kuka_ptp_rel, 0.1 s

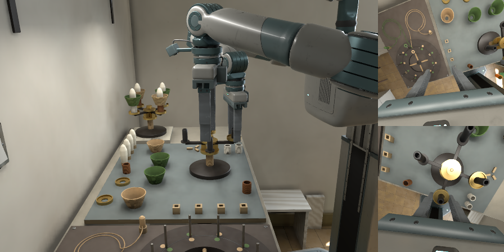R joints 102 19 -100 125 -84 78 -75, 430 -17 154, -1 0 -100, 0 -100 0, 51. L joints 105 49 -87 100 -78 102 -148, 595 300 294, 0 0 -100, -36 -93 0, 70. Torso joints 741. Base. Camera 760 1056 564, -15 -94 -31, -99 16 -3

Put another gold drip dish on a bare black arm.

R: GRIP(40.9)
